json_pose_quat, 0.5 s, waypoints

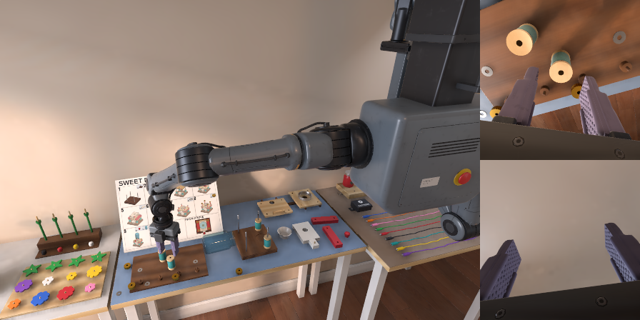R 513 -245 472, 95 6 30, 10 87 -49, 94. L 259 714 96, 0 0 -100, -47 -89 0, 47. Base. Camera -555 608 845, 88 -19 -44, -22 -98 -2
{"right": {"position": [0.513, -0.245, 0.472], "rotation": [0.785, -0.176, 0.563, -0.189], "gripper": 0.094}, "left": {"position": [0.259, 0.714, 0.096], "rotation": [0.001, 0.971, -0.240, 0.002], "gripper": 0.047}, "base": [0.000, 0.000, 0.000]}

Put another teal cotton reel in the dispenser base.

{"left": {"position": [0.259, 0.712, 0.050], "rotation": [0.000, 0.971, -0.239, 0.001]}}
